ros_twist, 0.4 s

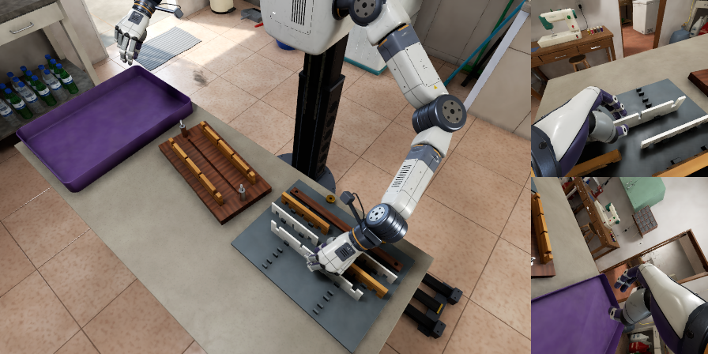R 485 -365 286, 45 -15 -88, 79 53 31, 37, tips 15 21 124, 24 72 125, 6 73 125, -10 40 66, -21 39 60. L 555 445 68, -2 -47 -88, -100 3 0, 14, tips 15 -32 125, 24 -61 126, 6 -61 126, -10 -40 66, -22 -39 60. Base. Camera 907 588 905, -44 -40 -80, -66 75 -1

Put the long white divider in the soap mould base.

right_twist: {linear: {x: 0.000, y: 0.000, z: 0.000}, angular: {x: 0.00, y: 0.00, z: 0.00}}
right_gripper: {position: 0.037}
right_thumb: {thumb_x: 0.000, thumb_y: 0.000, thumb_z: 0.000}
right_index: {index_x: 0.000, index_y: 0.000, index_z: 0.000}
right_middle: {middle_x: 0.000, middle_y: 0.000, middle_z: 0.000}
right_ring: {ring_x: 0.000, ring_y: 0.000, ring_z: 0.000}
right_little: {little_x: 0.000, little_y: 0.000, little_z: 0.000}
left_twist: {linear: {x: 0.000, y: 0.000, z: -0.018}, angular: {x: 0.00, y: 0.00, z: 0.00}}
left_gripper: {position: 0.000}
left_thumb: {thumb_x: 0.000, thumb_y: -0.013, thumb_z: 0.000}
left_index: {index_x: -0.001, index_y: 0.016, index_z: -0.001}
left_middle: {middle_x: 0.000, middle_y: 0.016, middle_z: -0.001}
left_ring: {ring_x: 0.000, ring_y: 0.000, ring_z: 0.000}
left_little: {little_x: 0.000, little_y: 0.000, little_z: 0.000}
cmd_vel: {linear: {x: 0.000, y: 0.000}, angular: {z: 0.000}}
